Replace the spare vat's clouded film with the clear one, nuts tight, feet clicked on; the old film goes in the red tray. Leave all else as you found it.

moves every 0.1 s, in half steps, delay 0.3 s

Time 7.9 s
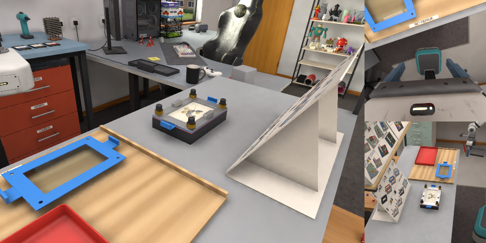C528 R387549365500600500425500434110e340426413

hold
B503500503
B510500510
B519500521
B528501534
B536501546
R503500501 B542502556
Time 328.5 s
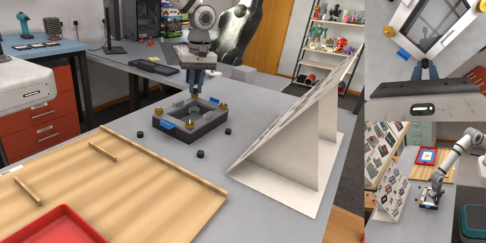C528 R514576443500600500401500486017e437468426

R500514500
R500516500
hold
hold
R500514500
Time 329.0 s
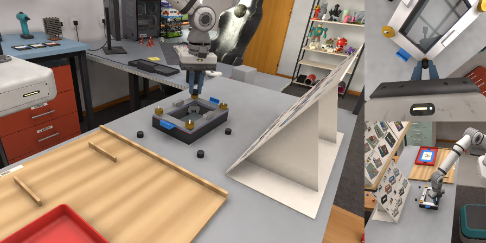C528 R514576443500600500401500486017e437468426

hold
hold
R500504500
R500498500
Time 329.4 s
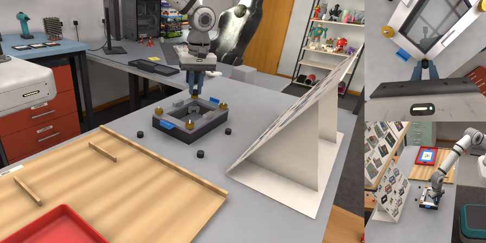C528 R514577443500600500401500486017e437468426

R500496500
hold
hold
R500494500500500500518
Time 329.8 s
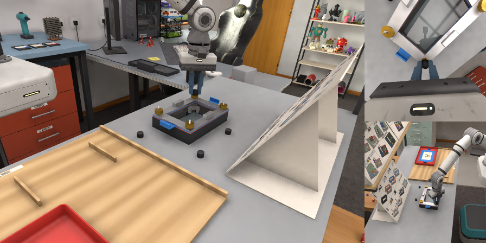C528 R514577443500600500401500486017e437468426

hold
hold
hold
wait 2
R501490497500496500500
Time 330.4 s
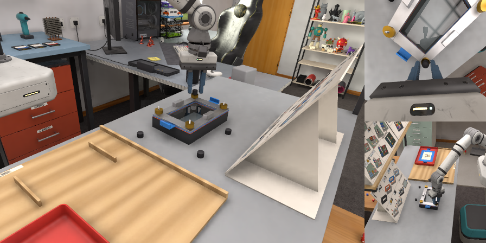C528 R514576443500600500401500486035e437468426

R505472490500490500500
R518464471500486500500
R535474446500482500500
R549490425501478502500
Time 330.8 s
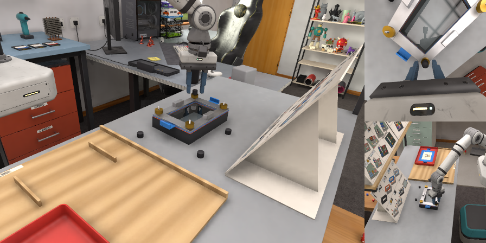C528 R514575443500600500401500484035e436467426

R555498412501476502500
R558500407500476500500
R560500407499476498500
R556504414499478498500
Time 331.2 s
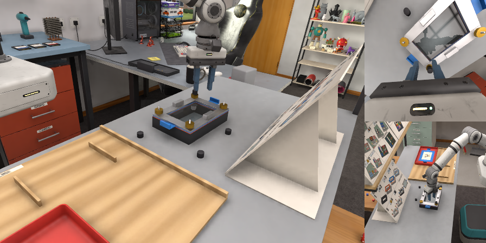C528 R522570430499600500405499470035e440471418

R548508423500480500500
R536526444500484500500
R521550468
R509562489497496499500
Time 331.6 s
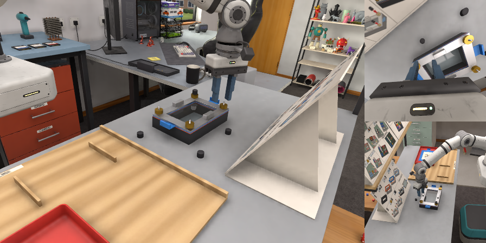C528 R534570411500600500411500454035e447483409

R503552497
R500534500
hold
hold
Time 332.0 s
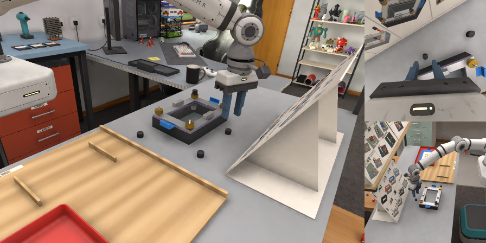C528 R538581405499600500414499449035e450492407

hold
R500500500
hold
hold
